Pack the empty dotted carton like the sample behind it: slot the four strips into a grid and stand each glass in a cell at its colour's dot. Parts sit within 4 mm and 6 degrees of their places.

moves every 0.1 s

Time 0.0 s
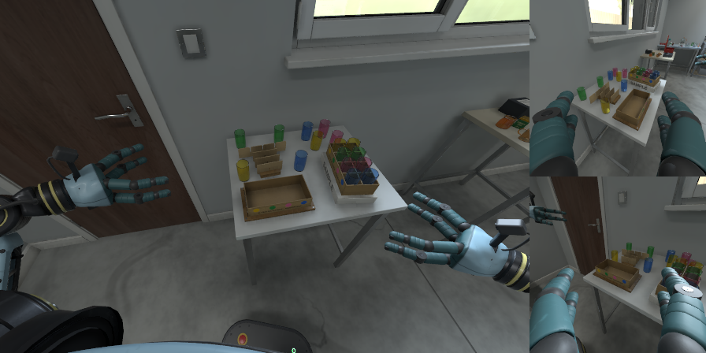C548 R574594304431522569571502571112t519434631i519566631m481566631r481434631e581615205 L436581328571523566568503426112t519566631i519434631m481434631r481566631e404608227

hold
B504499494
B513496480
L501500501 B524492463
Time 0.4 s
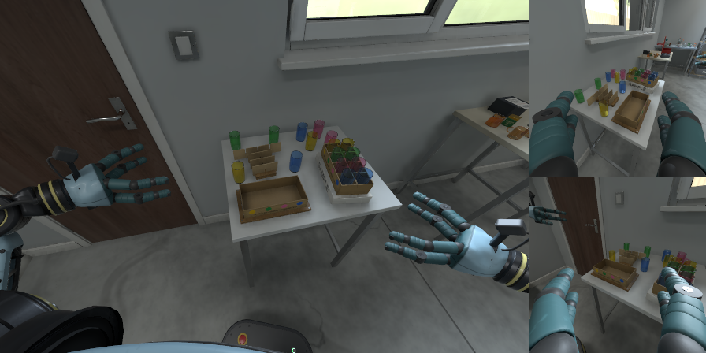C548 R574593304431522569571501571112t519434631i519566631m481566631r481434631e582616207 L436580328571523566568503426112t519566631i519434631m481434631r481566631e404608226

R503502504 B533488449
B538486441
B538486440
B534487447
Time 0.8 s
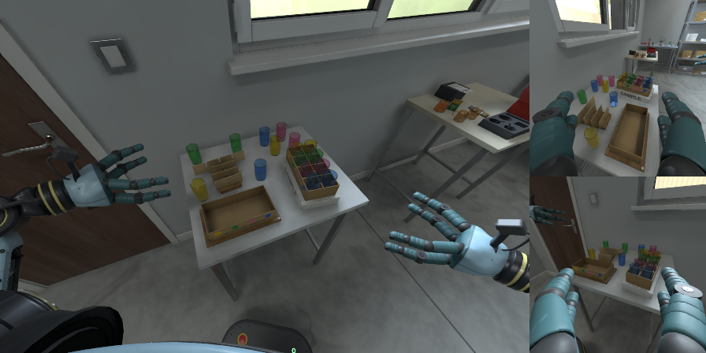C549 R574594303431522569571502571112t519434631i519566631m481566631r481434631e580615203 L436581327571524566568503426112t519566631i519434631m481434631r481566631e403608222

B525490460
B514495478
hold
hold
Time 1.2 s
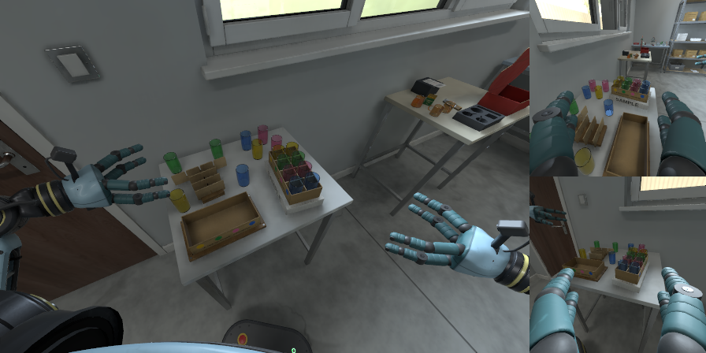C549 R573594303431522569571502571112t519434631i519566631m481566631r481434631e580615204 L435580327571524566568503426112t519566631i519434631m481434631r481566631e404608226

hold
hold
hold
hold
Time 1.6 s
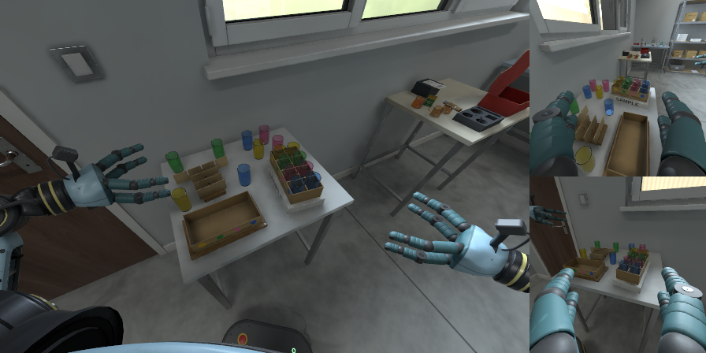C548 R574594304431522569571502571112t519434631i519566631m481566631r481434631e581615205 L436581328571523566568503426112t519566631i519434631m481434631r481566631e404608226

hold
hold
L500506508499501502500t500494500i500506500m500506500r500494500
L500514519497502503500t500488500i500512500m500512500r500488500
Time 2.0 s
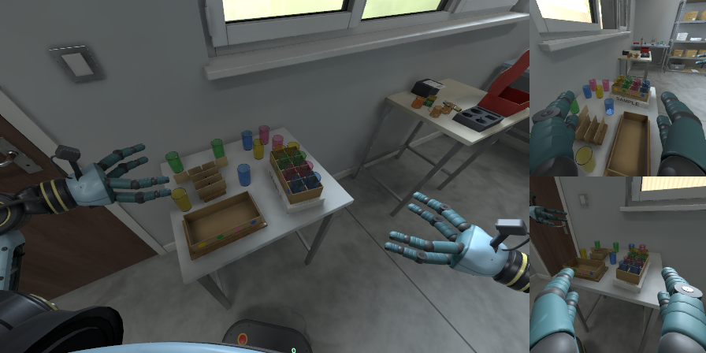C548 R574594304431522569571502571112t519434631i519566631m481566631r481434631e581615205 L436582330571525566567503426110t519563631i519437631m481437631r481563631e403608228

L501523532496503505500t500488500i500512500m500512500r500488500
L501529541494503507500t500489500i500511500m500511500r500489500
L501533547494503508500t500489500i500511500m500511500r500489500
L500535549493503509500t500489500i500511500m500511500r500489500
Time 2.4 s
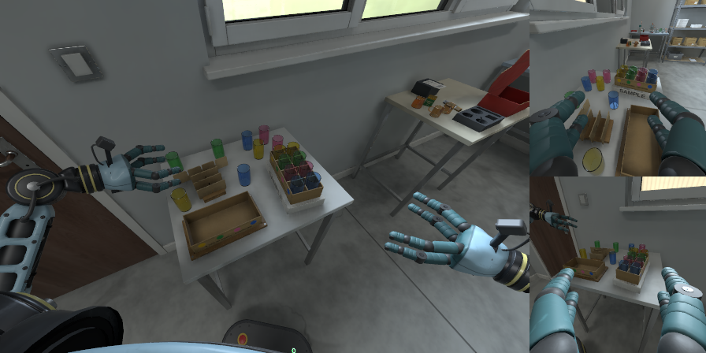C548 R574594304431522569571502571112t519434631i519566631m481566631r481434631e581615205 L436593344572534560563503422081t519548631i519451631m481451631r481549631e395604239

L500535549493503509500t500489500i500511500m500511500r500489500
L500535549493503509500t500489500i500511500m500511500r500489500
L500535549494503509500t500489500i500511500m500511500r500489500
L500535550494503510500t500488500i500511500m500511500r500489500
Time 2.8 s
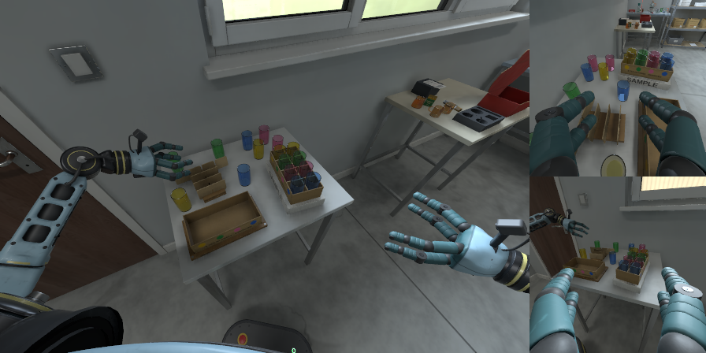C548 R574594304431522569571502571112t519434631i519566631m481566631r481434631e581615205 L437606362571547553559502419055t519534631i519463631m481463631r481537631e390599257

L500535550494503510500t500488500i500512500m500512500r500488500
L499535550493503509500t500488500i500512500m500512500r500488500
L499535549493503509500t500487500i500513500m500513500r500487500
L500534549494503509500t500492500i500513500m500513500r500487500
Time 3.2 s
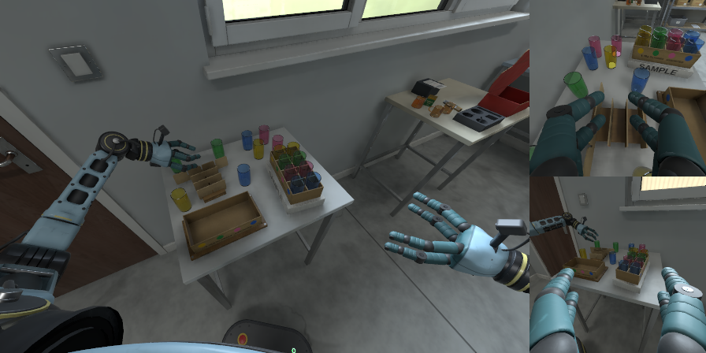C548 R574594304431522569571502571112t519434631i519566631m481566631r481434631e581615204 L436620380568558544554500416026t519519632i519477632m481477632r481523632e394595277

L502532547494503509500t500494500i500508500m500508500r500492500
L502530542495503508500t500496499i500506499m500506499r500494499
L502525529496502507500t500496498i500505498m500505498r500495498
L502520515t500492497i500512496m500512496r500488496
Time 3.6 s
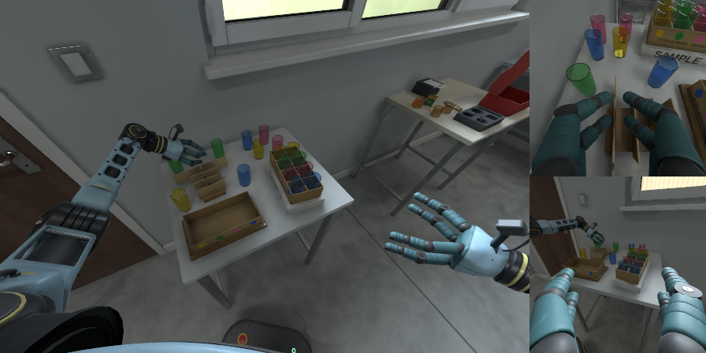C549 R574594303431522569571502571112t519434631i519566631m481566631r481434631e580615204 L436631394565566538551499414013t519514630i519485631m481485631r481515630e407591296

L502512505t500498500i500504499m500504499r500496499
Lt500495499i500508497m500508497r500492497
Lt500504502i500496502m500496502r500504502
hold
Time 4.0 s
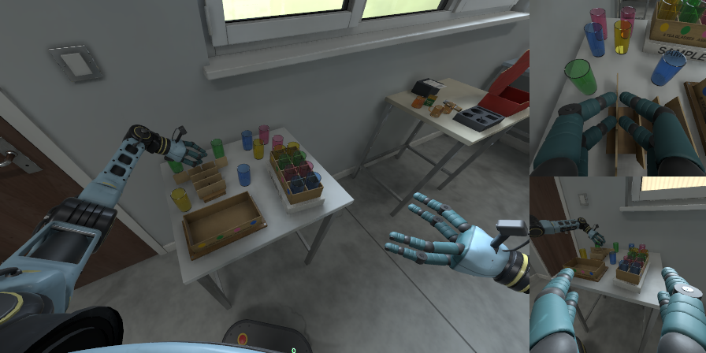C548 R574594303431522569571502571112t519434631i519566631m481566631r481434631e581615204 L437633395564567538551500414005t519511630i519490629m481490629r481510629e410590298

hold
hold
L500499499
L500498498
hold
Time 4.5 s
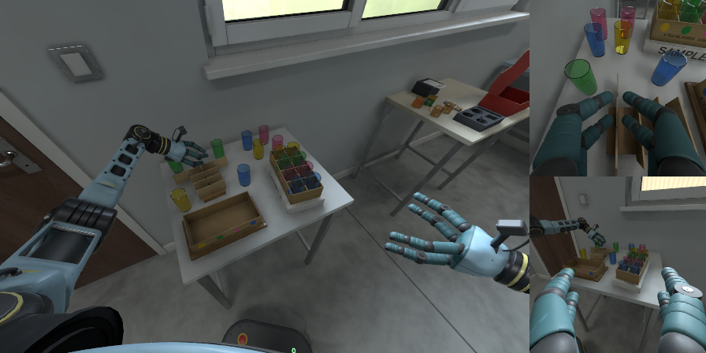C548 R574594303431522569571502571112t519434631i519566631m481566631r481434631e581615204 L437633395563567538551500414012t519514631i519486631m481486631r481514631e410590298

hold
L500499499
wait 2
L501504500500501500500
L502509500
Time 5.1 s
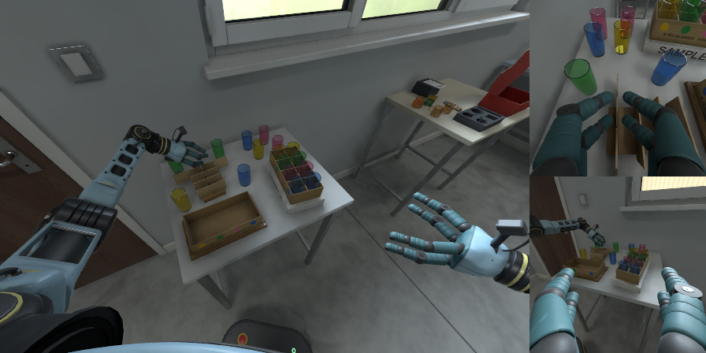C548 R574594303431522569571502571112t519434631i519566631m481566631r481434631e581615204 L437634395564567537551500414012t519514631i519486631m481486631r481514631e410590298

L502514501
L501516500t500495500i500505500m500505500r500495500
L500516499
L500515499t500495500i500505500m500505500r500495500
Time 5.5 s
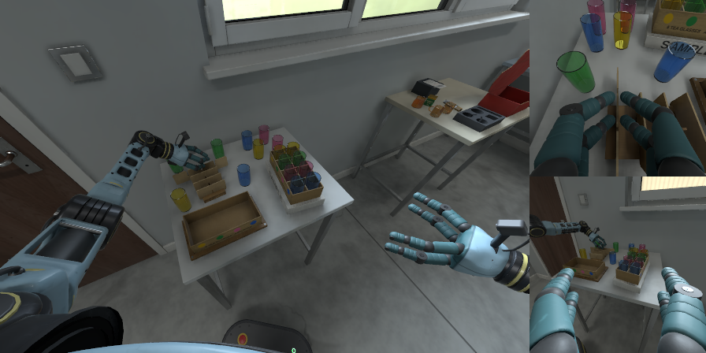C549 R574594303431522569571502571112t519434631i519566631m481566631r481434631e581615204 L437640395564567537550500414004t519510631i519490631m481490631r481510631e413590300

L500509499500500501500t500494500i500505500m500505500r500495500
L501504499t500495500i500505500m500505500r500495500
Lt500499499i500501499m500501499r500499499
Lt500494496i500510494m500511494r500489494
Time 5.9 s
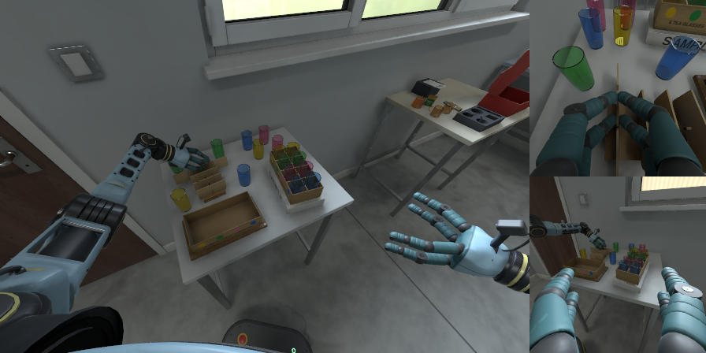C548 R574594303431522569571502571112t519434631i519566631m481566631r481434631e581615204 L437641396564568537550500414000t519507631i519492631m481492631r481508631e414590301

Lt500498498i500504497m500504497r500496497
Lt500496498i500507497m500508497r500492497
Lt500499500i500503500m500504499r500496499
L500493498i500503500
L500481498i500503499
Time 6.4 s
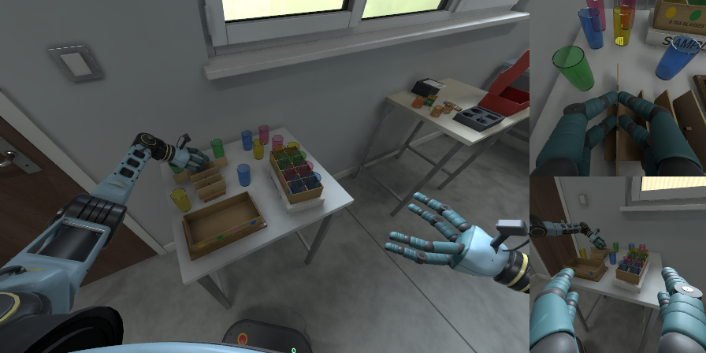C548 R574594303431522569571502571112t519434631i519566631m481566631r481434631e581615204 L437641395563568537551500414000t519507631i519493631m481492631r481508631e414590300

L500466499t500498499m500504498r500496498
L500451499e488494496
L504446492
L510450479500499499500
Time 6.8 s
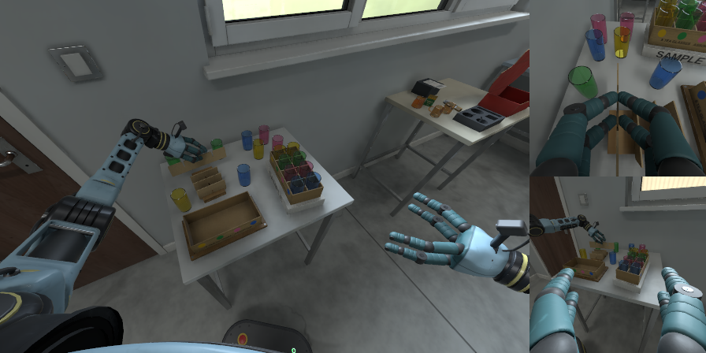C549 R574594303431522569571502571112t519434631i519566631m481566631r481434631e580615204 L438626395563568537551500414000t519507631i519493631m481492631r481508631e409589298

L518465464500498499500
L524482451500497499500
L529495444500497499500
L531501441500498499500e474510455
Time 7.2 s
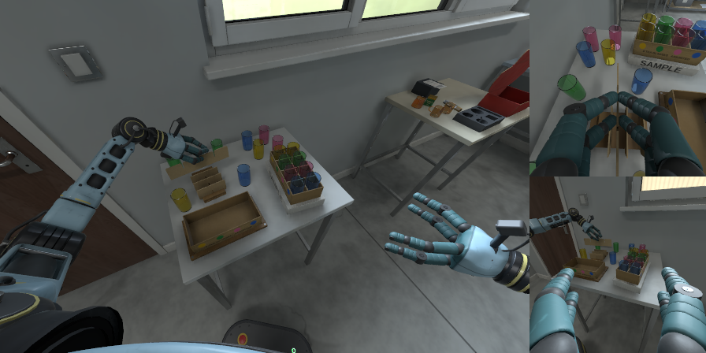C548 R574594303431522569571502571112t519434631i519566631m481566631r481434631e581615204 L445617380561568540554501416000t519507631i519493631m481492631r481508631e397593284

L532503440499498499500e477506457
L531503440499498499500e479501459
L531503440499497499500e481497462
L531503440499497499500e484496464
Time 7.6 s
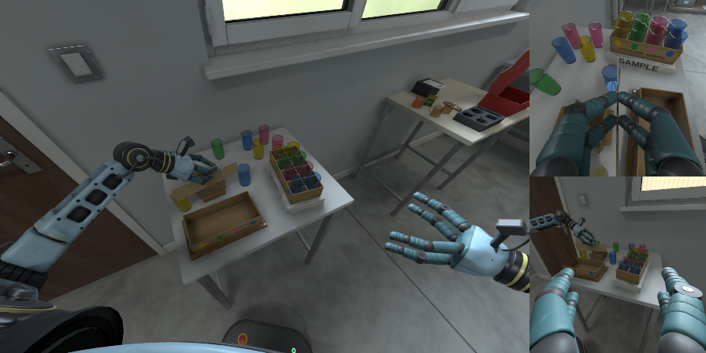C548 R574594303431522569571502571112t519434631i519566631m481566631r481434631e581615205 L455618362560568542557501418000t519507631i519493631m481492631r481508631e389593269

L530505443499498499500e488497467
L527509447500498499500e494500470
L521513459
L513517475500499500500
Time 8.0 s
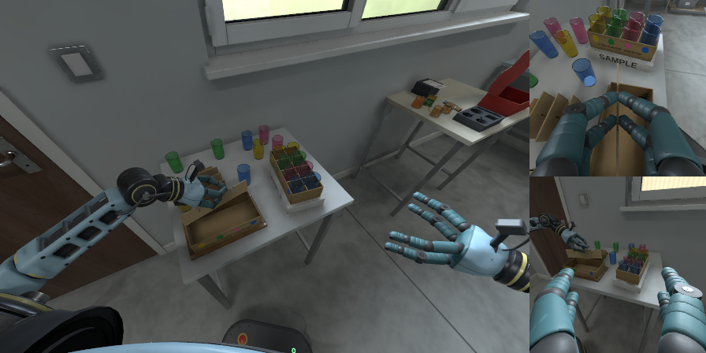C548 R574594304431522569571502571112t519434631i519566631m481566631r481434631e581615205 L466621341558568545561501420000t519507631i519493631m481492631r481508631e386593257

L506516488
L501510496499500500500
L500504499
hold
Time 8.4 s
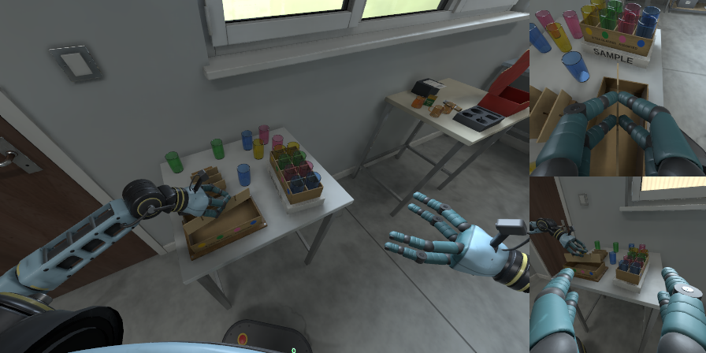C548 R574594304431522569571502571112t519434631i519566631m481566631r481434631e581615205 L467625338558568545561500421000t519507631i519493631m481492631r481508631e386594255

hold
hold
L499503500
L499507501
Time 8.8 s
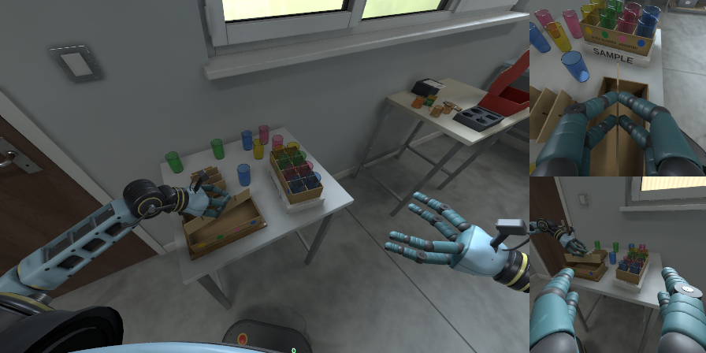C548 R574594304431522569571502571112t519434631i519566631m481566631r481434631e581615205 L467626338558568545561500421000t519507631i519493631m481492631r481508631e386594255

L499513500500501501500
L500517500
L500521499500504500500
L500524498500508500500
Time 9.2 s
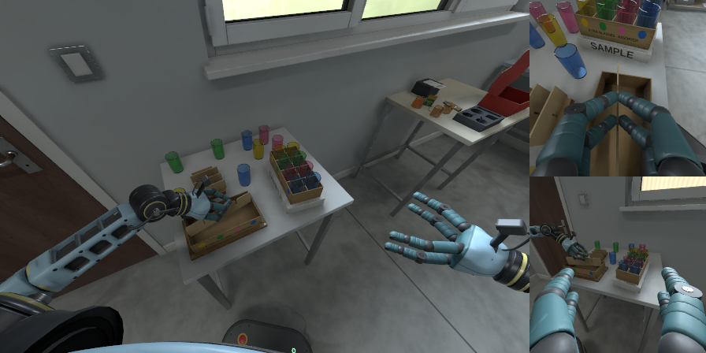C548 R574594304431522569571502571112t519434631i519566631m481566631r481434631e581615205 L467633339560568543558500419000t519507631i519493631m481492631r481508631e387596255

L500523498500511500500
L500522498501512500500
L500517499500510500500
L500513499500507500500
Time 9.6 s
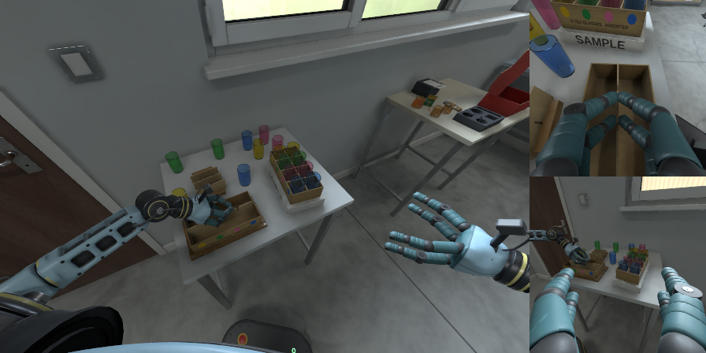C548 R574594304431522569571502571112t519434631i519566631m481566631r481434631e581615205 L468640338565568534547500412000t519507631i519493631m481492631r481508631e387596257

L500508499500504500500
L500506498
hold
hold
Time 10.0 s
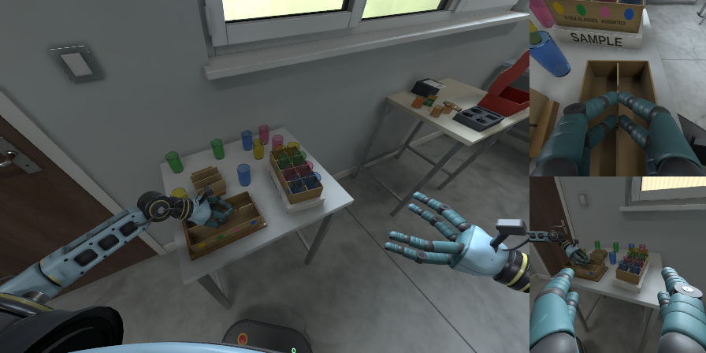C548 R574594304431522569571502571112t519434631i519566631m481566631r481434631e581615205 L467642338566568533545500410000t519507631i519493631m481492631r481508631e388596258

hold
Li500502499
Lt500501500i500500499m500501500r500499500
Lt500503500i500497500m500498500r500502500
Lt500504500i500496500m500497500r500503500
Li500497501
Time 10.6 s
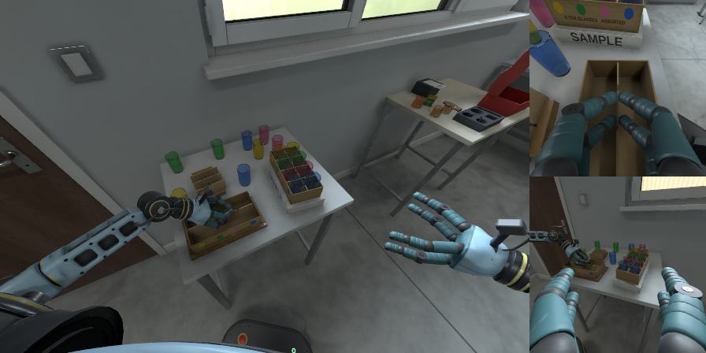C548 R574594304431522569571502571112t519434631i519566631m481566631r481434631e581615205 L467643338565568533545500410002t519509631i519491630m481490631r481509631e388596258

hold
hold
hold
hold
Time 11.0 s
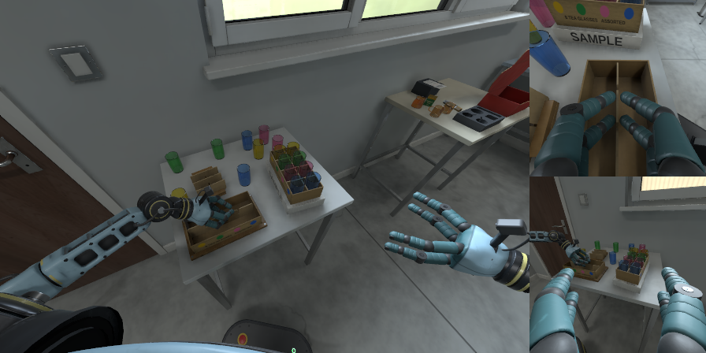C548 R574594304431522569571502571112t519434631i519566631m481566631r481434631e581615205 L467643338566568533545500410005t519511631i519489631m481489631r481511631e388596258

hold
L500498499
L500495499
L500492499
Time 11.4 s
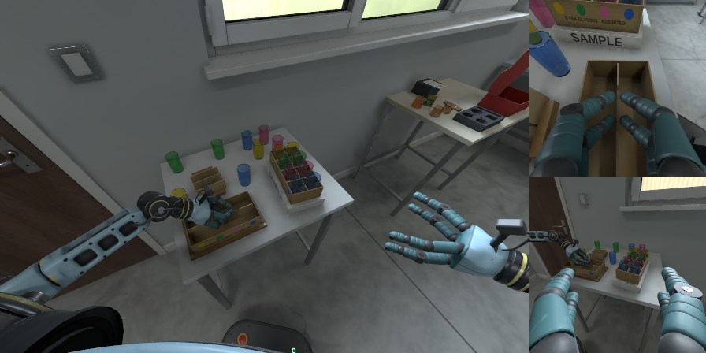C548 R574594304431522569571502571112t519434631i519566631m481566631r481434631e581615205 L467642338566568533545500410005t519511631i519489631m481489631r481511631e388596258

L500489499
L500482501
L497475504500500501500t500504501i500496500m500497501r500504501
L488475518499499502500
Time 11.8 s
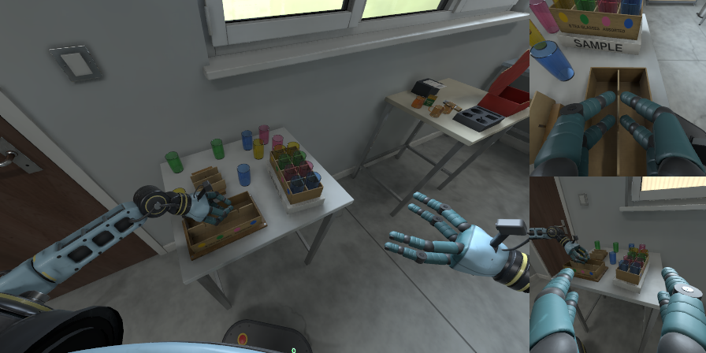C548 R574594304431522569571502571112t519434631i519566631m481566631r481434631e581615205 L467636338565568533545500411006t519511631i519489631m481489631r481511631e386594259

L478480534498498504500t500503500m500497500r500503500
L471487546497497505500t500501500
L468492551497496506500
L468495550497496506500
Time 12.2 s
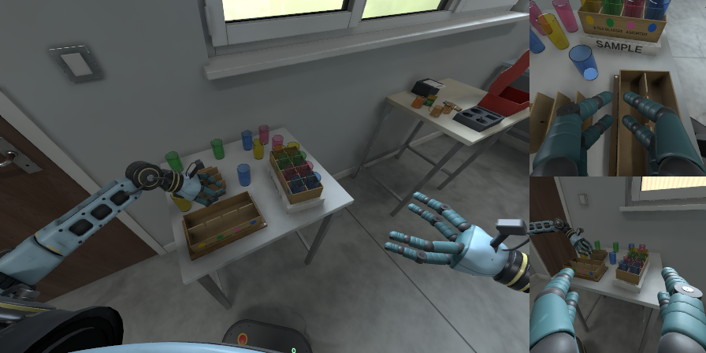C548 R574594304431522569571502571112t519434631i519566631m481566631r481434631e581615205 L458631353560573532547500412013t519514631i519486631m481486631r481514631e388593268

L470497545497496506500
L478502533498497505500
L487508519
L494508508500499502500
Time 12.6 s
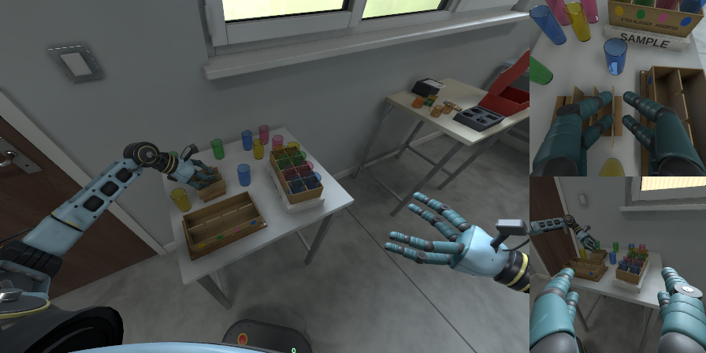C548 R574594303431522569571502571112t519434631i519566631m481566631r481434631e581615204 L449631366555577532550499414013t519514631i519485631m481486631r481514631e392593277

hold
hold
L500500499
hold
hold
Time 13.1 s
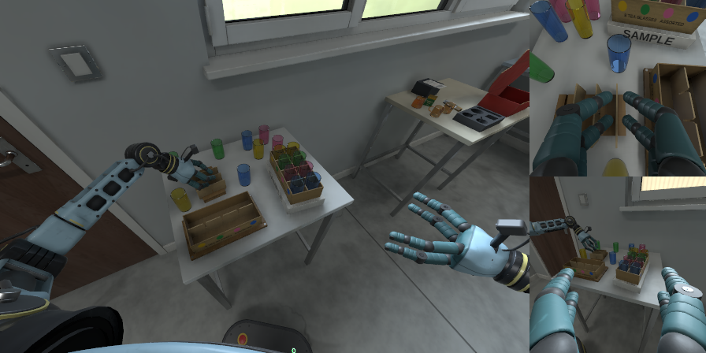C548 R574594303431522569571502571112t519434631i519566631m481566631r481434631e581615204 L448633367554578532551500414013t519514631i519485631m481486631r481514631e393593277

hold
L501506500
L501513501e506508500
L501517500e507509499
L500517500t500495500i500506500m500504500r500496500
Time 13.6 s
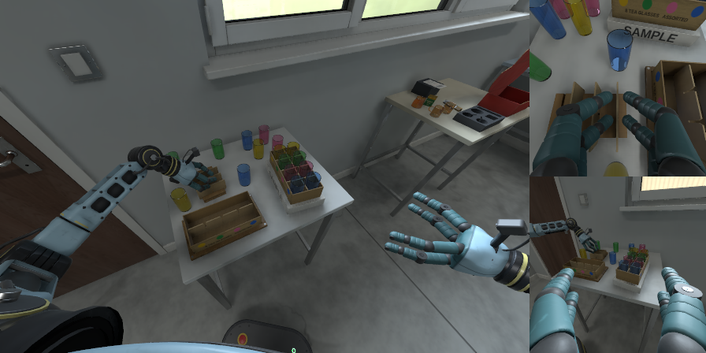C548 R574594303431522569571502571112t519434631i519566631m481566631r481434631e581615205 L449637368554578532551500414013t519514631i519485631m481486631r481514631e394595277

L500515499500499500500
L500513499t500495500m500504500r500496500
L500508498t500494500i500506500m500505500r500495500
L500503499t500495500i500506500
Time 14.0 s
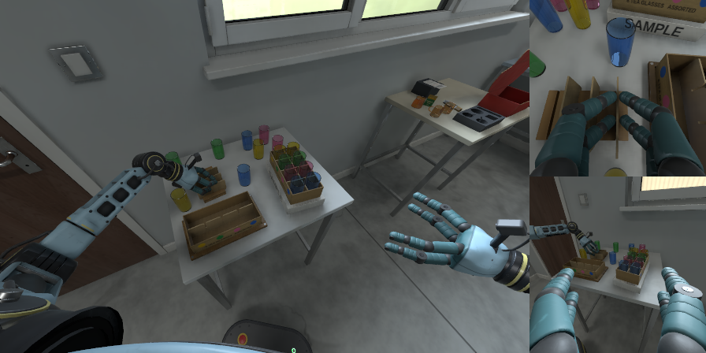C548 R574594303431522569571502571112t519434631i519566631m481566631r481434631e581615204 L449642368554578532551500414001t519508631i519491631m481490631r481510631e396597277

Lt500496500m500505500r500495500
Lt500498499i500502499m500501499r500499499
Lt500496498i500506497m500505498r500495498
hold
L500496499
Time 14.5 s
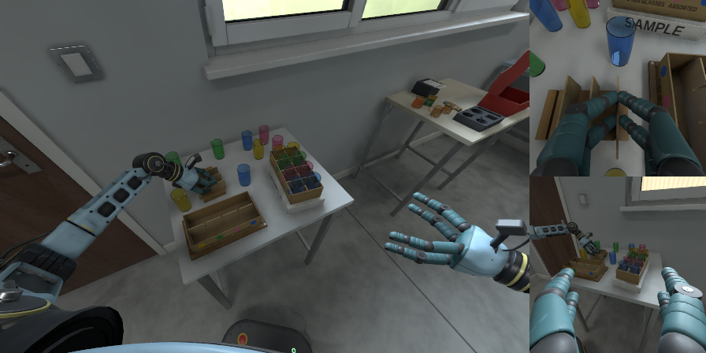C548 R574594303431522569571502571112t519434631i519566631m481566631r481434631e581615204 L449642368554578532551500414000t519506631i519494632m481492631r481508631e396597277

L500485499m500504498r500496498
L501471498500499500500
L503457495500495500500
L504454491500491500500t500497498i500505497
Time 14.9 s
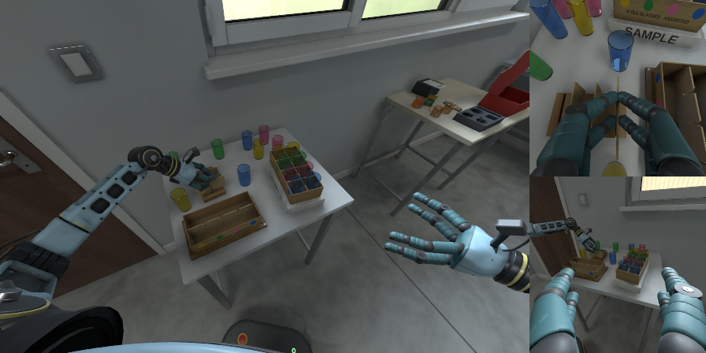C548 R574594303431522569571502571112t519434631i519566631m481566631r481434631e581615204 L449633367553578533553500415000t519506631i519494632m481492631r481508631e393594277

L506466487500485500500
L508482483500481500500e489495485
L509493482500479499500t500498499i500504498
L509497481500478499500
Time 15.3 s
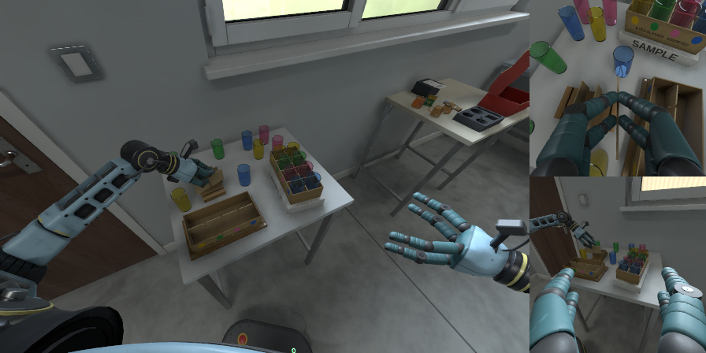C548 R574594303431522569571502571112t519434631i519566631m481566631r481434631e581615205 L451624362544578544570500429000t519506631i519494631m481492631r481508631e389591272

L509498482500478499500
L510499482500478500500
L510499482500478500500
L510499481500478500500
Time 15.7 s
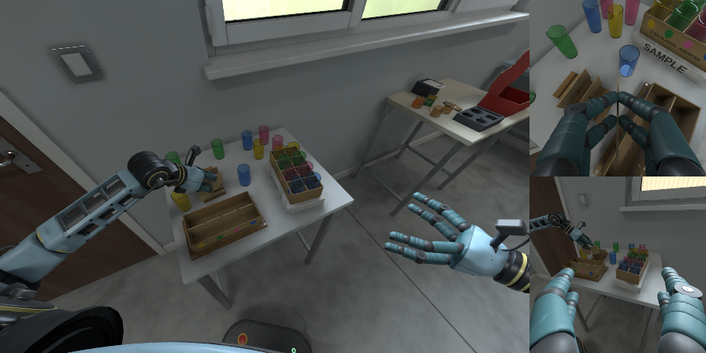C548 R574594304431522569571502571112t519434631i519566631m481566631r481434631e581615205 L454624356531578555587500451000t519506631i519493631m481492631r481508631e388593269

L509499481500478500500e513519496
L509498482500478500500
L509498483500478500500
L509498482500478500500t500498499
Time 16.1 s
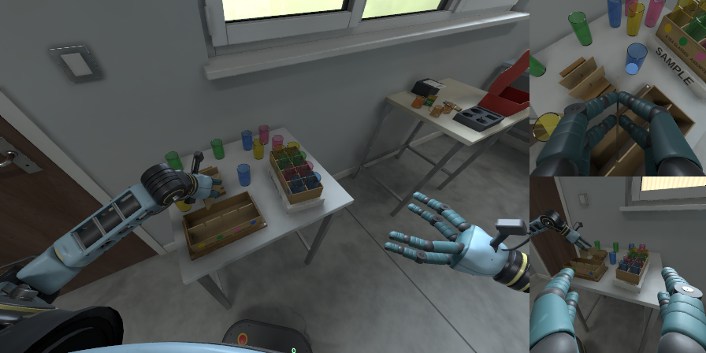C548 R574594304431522569571502571112t519434631i519566631m481566631r481434631e581615205 L457623350515578561597500477000t519506631i519493631m481492631r481508631e393600268

L509498482500478500500e519515508
L510499482500478500500e507496523
L510499482500478500500e498478537
L507499483500477500500t500498499e499472543
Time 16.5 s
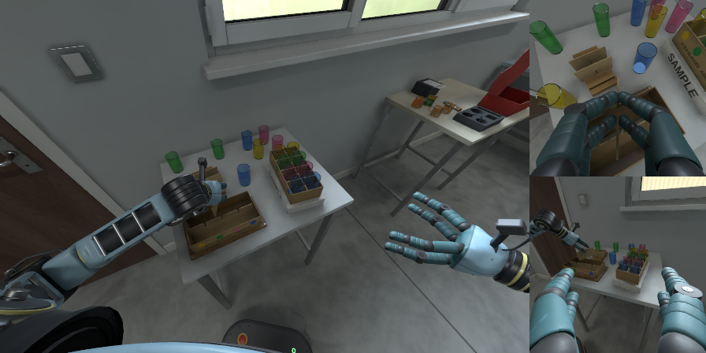C548 R574594304431522569571502571112t519434631i519566631m481566631r481434631e581615205 L460623344497577563600500505000t519506631i519494631m481492631r481508631e397600275

L506499483499477500500i500503498e507477540
L506499483499478500500e516487534
L507499484499479500500e521495529
L507501485499481500500e522500523
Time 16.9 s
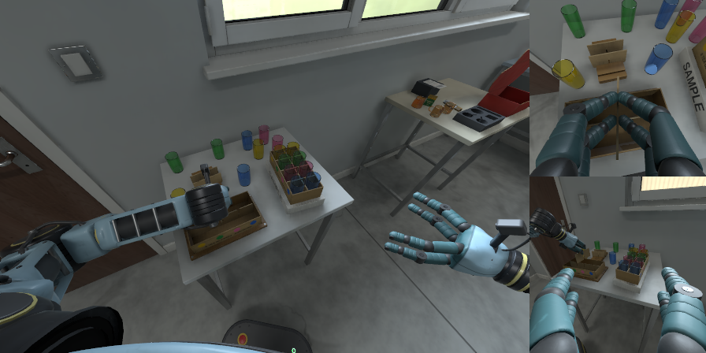C548 R574594304431522569571502571112t519434631i519566631m481566631r481434631e581615205 L463623338480577560595499532000t519506630i519493630m481492631r481508631e401594287

L506506489499486501500e517500517
L503510493499492501500e510499509
L501508496500496500500e504499504
hold
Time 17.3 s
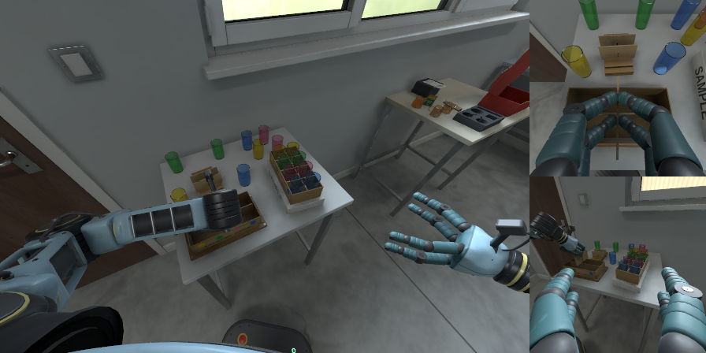C548 R574594303431522569571502571112t519434631i519566631m481566631r481434631e580615204 L464625335472577556589500545000t519506630i519493630m481492631r481508631e405594291

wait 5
L499500499
hold
L499500499
hold
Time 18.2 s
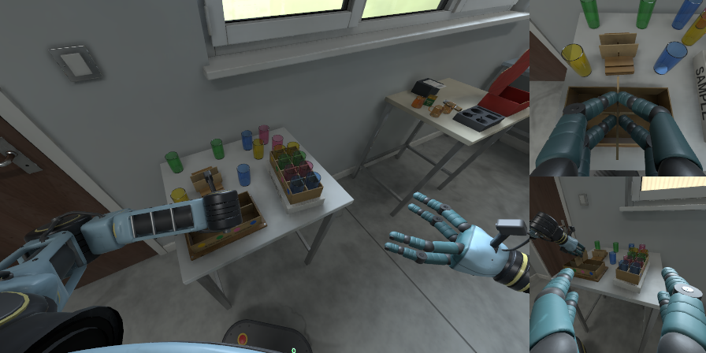C548 R574594304431522569571502571112t519434631i519566631m481566631r481434631e580615205 L464626335472578556589500545000t519506630i519493630m481492631r481508631e405594291

hold
L499503500501501499500e497496500
L498506501502501498500e494493500
L498506501e494493501
L499506500501500499500e497495501
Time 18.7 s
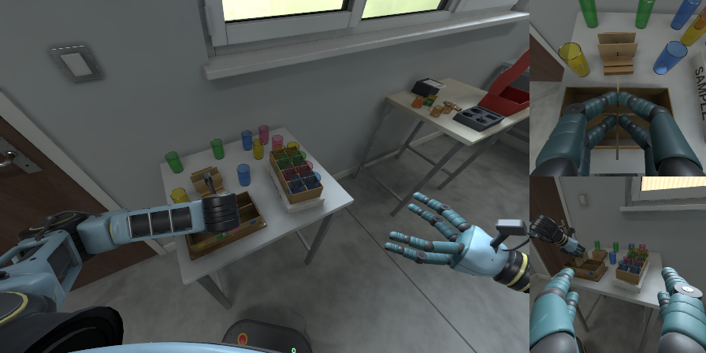C548 R574594304431522569571502571112t519434631i519566631m481566631r481434631e580615205 L464628335473577558590498544000t519506630i519493630m481492631r481508631e403592291

L499510499e498495502
L500515499e498494503
L499521499e498493505
L499524499e499492506
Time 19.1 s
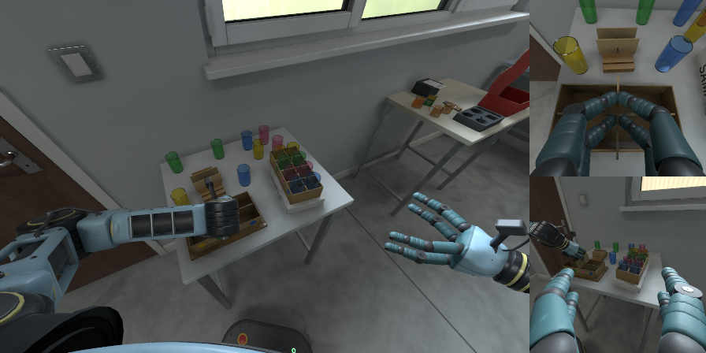C548 R574594304431522569571502571112t519434631i519566631m481566631r481434631e580615205 L464633336473577558590497544000t519506630i519493630m481492631r481508631e403590293

L499525499e500492506
L499524499e501493506
L499518499e502494506
L499513499e501496504
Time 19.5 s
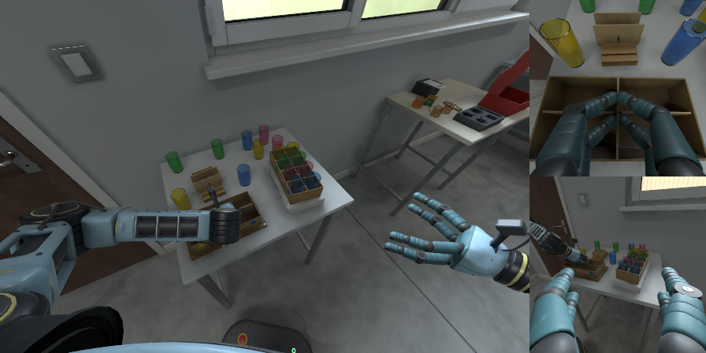C548 R574594303431522569571502571112t519434631i519566631m481566631r481434631e580615205 L463641336473577558590497544000t519506630i519493630m481492631r481508631e403588295

Le501498502
hold
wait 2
Lt500501499i500500499m500501499r500499499
Lt500506500i500495500m500497500r500503500e501496503
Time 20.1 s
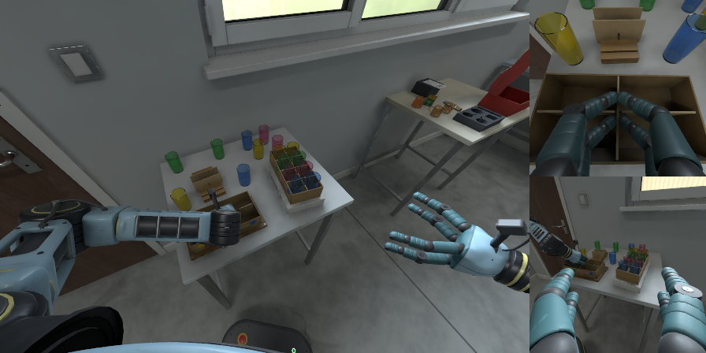C548 R574594304431522569571502571112t519434631i519566631m481566631r481434631e581615205 L463643336474577558590497544000t519507630i519493630m481492631r481508631e403587295

L500500499t500509501i500491501m500494501r500506501
Lm500494501r500506501
Li500495501
Lt500501500m500498500r500502500
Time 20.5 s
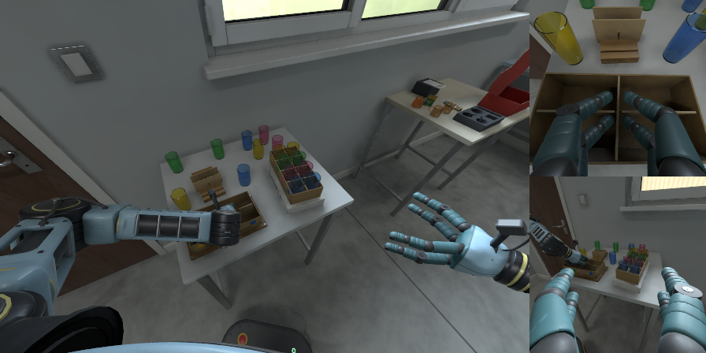C548 R574594303431522569571502571112t519434631i519566631m481566631r481434631e580615205 L463643335474577558590497544014t519515631i519485631m481487631r481514631e403586296

hold
hold
L499488500t500499500i500501500e499491505
L499477501500501500500e497483508
